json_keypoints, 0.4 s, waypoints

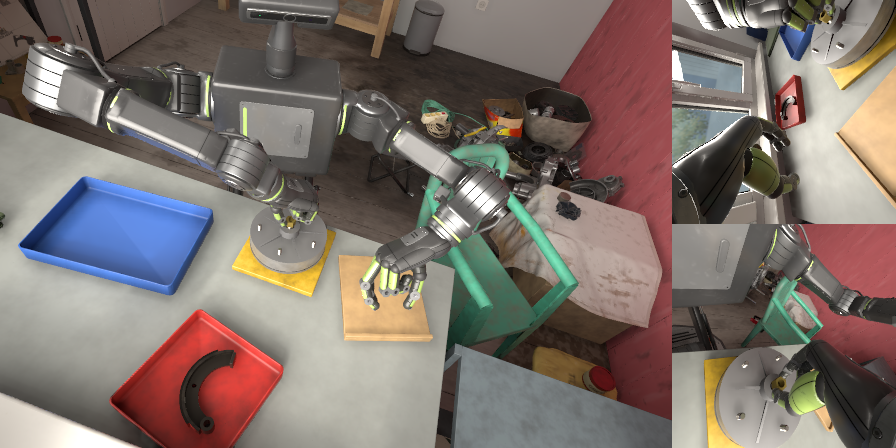R 331 46 117, 0 1 -100, -46 89 1, 6, tips 16 32 124, 16 61 125, 6 45 63, -10 43 55, -22 42 51. L 540 214 173, 54 -1 -84, 1 100 0, 42, tips 15 -18 125, 24 -75 125, 7 -76 125, -10 -40 66, -22 -39 60. Base. Camera 853 12 733, -64 16 -76, 4 99 16
{"right": {"points": [331.7, 45.2, 236.7, 337.3, 34.5, 116.6, 325.2, 57.7, 116.8], "thumb": [16.0, 31.6, 123.9], "index": [15.6, 60.7, 125.2], "middle": [6.4, 44.6, 63.1], "ring": [-10.3, 42.8, 55.5], "little": [-22.1, 42.2, 50.7]}, "left": {"points": [474.8, 214.7, 273.8, 540.1, 244.8, 172.8, 539.2, 182.9, 172.8], "thumb": [15.1, -18.4, 124.5], "index": [24.1, -75.1, 125.2], "middle": [6.7, -75.5, 125.0], "ring": [-9.8, -40.0, 65.9], "little": [-21.6, -39.3, 59.6]}, "base": [0.0, 0.0, 0.000]}

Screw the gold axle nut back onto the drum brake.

{"right": {"points": [331.1, 46.1, 236.9, 344.4, 36.8, 116.7, 316.1, 56.1, 117.0], "thumb": [15.7, 24.8, 124.1], "index": [15.5, 67.7, 125.5], "middle": [6.3, 44.6, 64.0], "ring": [-10.3, 42.4, 57.3], "little": [-21.9, 41.2, 52.2]}, "left": {"points": [474.8, 214.6, 273.8, 540.1, 244.7, 172.9, 539.2, 182.8, 172.8], "thumb": [15.1, -18.0, 124.5], "middle": [6.7, -76.4, 125.0], "ring": [-9.9, -39.9, 65.8], "little": [-21.4, -39.4, 59.6]}, "base": [0.2, 0.0, 0.000]}
